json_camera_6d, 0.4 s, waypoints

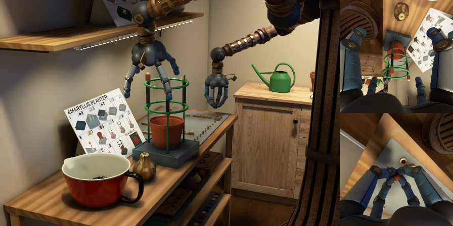R 260 -50 2565, -1 96 29, -47 25 -85, 16, tips 0 -16 179, 17 1 179, -1 20 179, -19 -1 178. L -65 -115 1688, 7 77 64, -82 41 -40, 195, tips 0 110 179, 110 0 179, 0 -110 179, -110 0 179. Base. Camera 775, 0 -96 -29
{"right": {"position": [0.260, -0.050, 2.565], "rotation": [0.884, 0.143, -0.445, -0.467, 0.253, -0.847], "gripper": 0.016, "thumb": [0.000, -0.016, 0.179], "index": [0.017, 0.001, 0.179], "middle": [-0.001, 0.020, 0.179], "ring": [-0.019, -0.001, 0.178]}, "left": {"position": [-0.065, -0.115, 1.688], "rotation": [0.568, 0.491, -0.660, -0.820, 0.410, -0.400], "gripper": 0.195, "thumb": [0.000, 0.110, 0.179], "index": [0.110, 0.000, 0.179], "middle": [0.000, -0.110, 0.179], "ring": [-0.110, 0.000, 0.179]}, "base": [0.000, 0.000, 0.000]}

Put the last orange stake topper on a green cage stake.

{"right": {"position": [0.235, -0.093, 2.479], "rotation": [0.870, 0.140, -0.473, -0.494, 0.249, -0.833], "gripper": 0.001, "thumb": [0.000, -0.002, 0.171], "index": [-0.004, 0.000, 0.167], "middle": [0.000, -0.003, 0.166], "ring": [0.000, 0.002, 0.167]}, "left": {"position": [-0.066, -0.114, 1.688], "rotation": [0.569, 0.491, -0.660, -0.819, 0.411, -0.400], "gripper": 0.195, "thumb": [0.000, 0.109, 0.179], "index": [0.110, 0.000, 0.179], "middle": [0.000, -0.109, 0.179], "ring": [-0.110, 0.000, 0.179]}, "base": [0.000, 0.000, 0.000]}
